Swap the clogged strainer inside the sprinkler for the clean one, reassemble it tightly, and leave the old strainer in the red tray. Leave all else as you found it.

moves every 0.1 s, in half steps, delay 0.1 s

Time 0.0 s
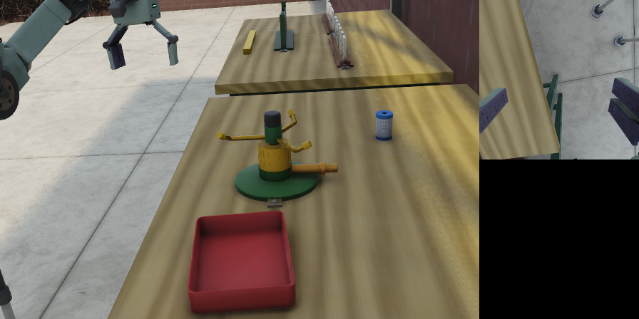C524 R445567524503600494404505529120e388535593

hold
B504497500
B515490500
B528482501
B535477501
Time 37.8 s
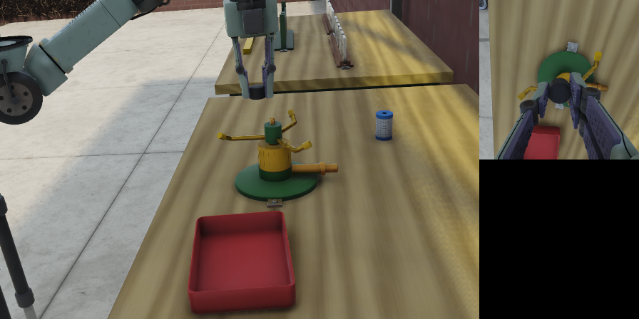C524 R501567475501600500600499507026e446528545

R453504579500534502500
R458510572500534502500
R467530556500534502500
R475554544500534502500
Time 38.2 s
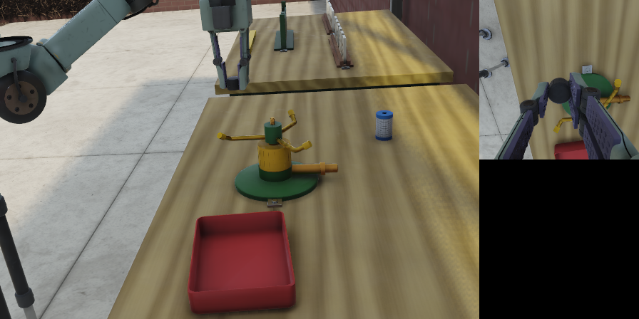C524 R490568492501600500598499481026e437530562

R482578532500536502500
R488592523500536502500e502562536
R493598514500534500500e506564529
R495594505500530500500e505558523
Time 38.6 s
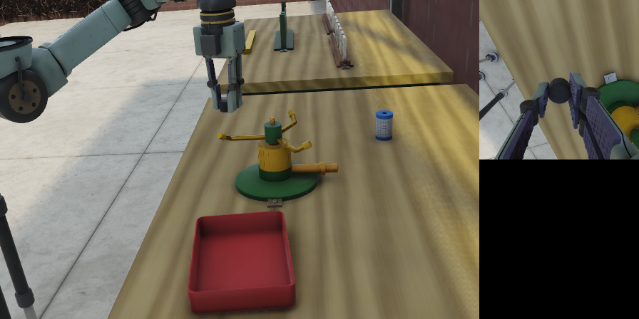C524 R486584500500600500589500455026e435541572

R497580503500526500500
R500556502500518500500
R500538500
R500526500
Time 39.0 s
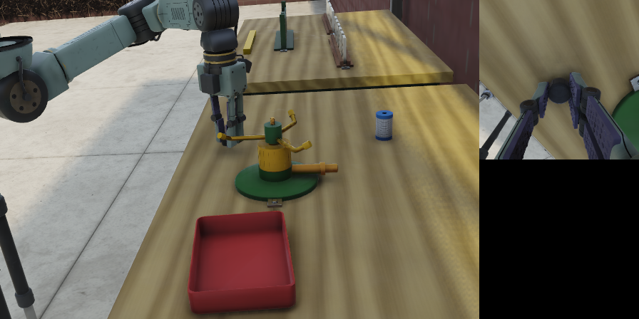C524 R486601501500600500579500439026e436551576

R500512500
hold
hold
R500502500500500500514
hold
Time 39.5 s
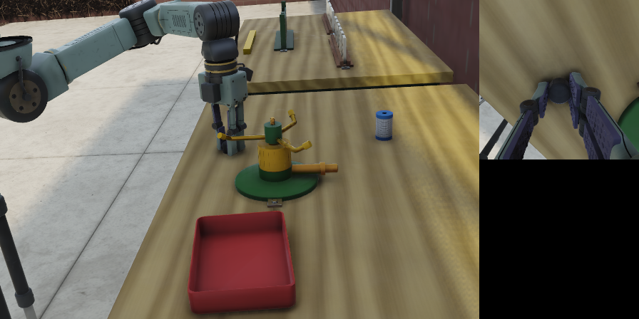C524 R486604501500600500579500438026e436552576

hold
hold
hold
hold
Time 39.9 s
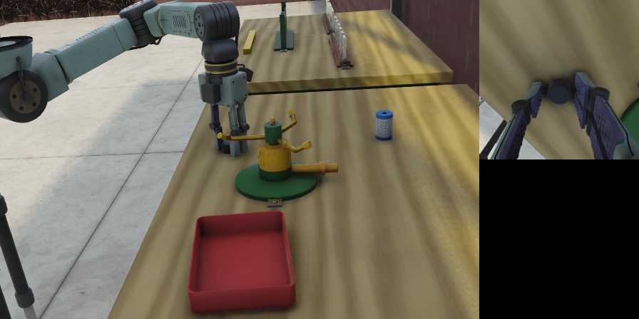C524 R486605501500600500579500438040e436553576

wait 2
R500488500
R500470500
R500446500500502500500
R500428500502506498500
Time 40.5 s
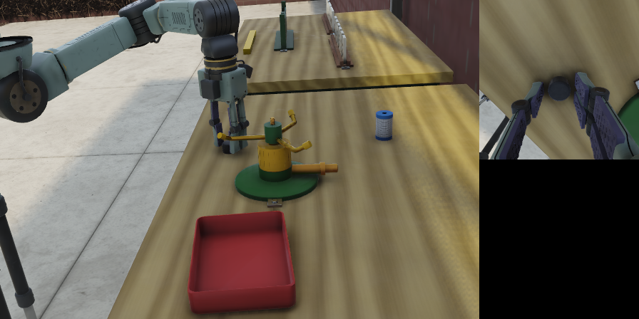C524 R486601501500600500579500438040e436551576

R502418500505516493500
R502420498508526490500
R503422497510530490500e500466482
R505426495510532488500
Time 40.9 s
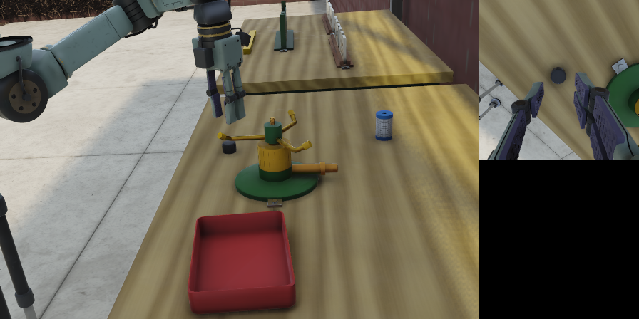C524 R486584501505600503571498429040e435542573

R508432490510532488500
R511440483508532488514
R513448477507532486500
R517460472507532484500
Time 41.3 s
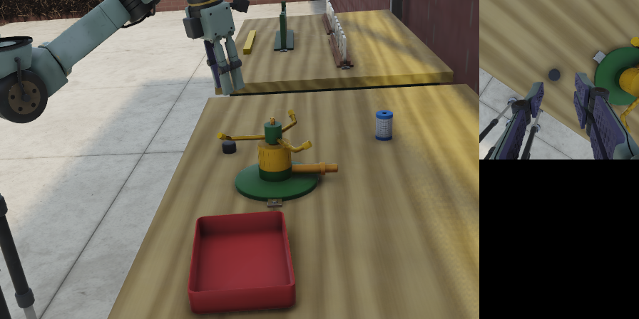C524 R487569498515599507551498414040e435536569

R522478461505532485500
R528492451503532485500
R530500447501532485500
R532500446501532484500
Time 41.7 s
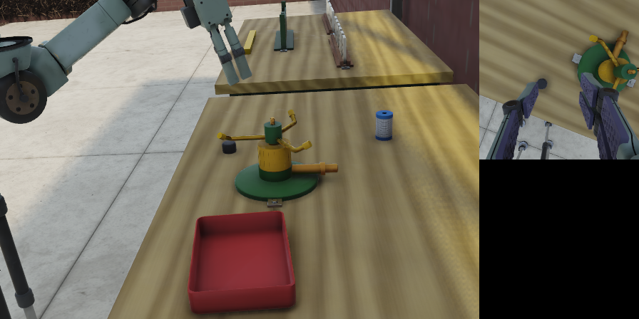C524 R492564490528596505529497404054e438533564

R531500444501532484500
R529500445501532484500e524514479
R530500447501532484500
R530500449501532484500
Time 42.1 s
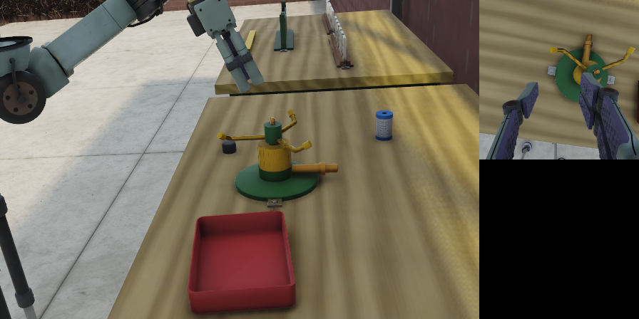C524 R499563478539592498504496400054e443535559

R528502449501532484500
R525508454501530484500
R520518461501530485500
R515522472499526488500
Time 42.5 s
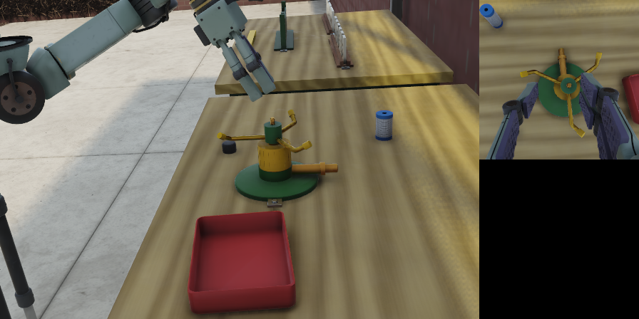C524 R505564467549587489480499402054e447538555

R508522482498520490500
R505518493497512495500
R502510498497506497500
R500504502500502498500
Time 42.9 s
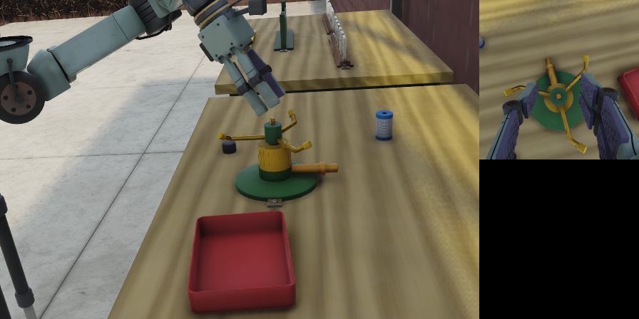C524 R507569462552583480465500406054e448543557

hold
hold
R500508500
R500520500500500500492
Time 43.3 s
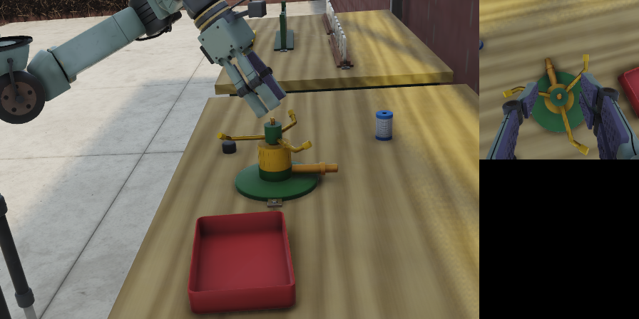C524 R507569463553583480464500407054e448544558

R500534500
R500540500
R500536500
R500524500
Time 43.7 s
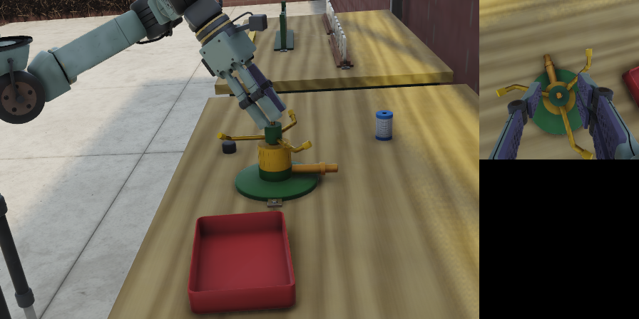C524 R507576463553583480464500407046e448546559

R500512500
hold
hold
R500500500500500502472
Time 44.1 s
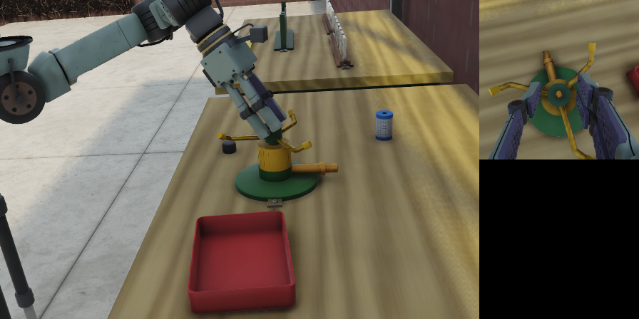C524 R507579463553583480464500407046e448548559

hold
hold
hold
hold
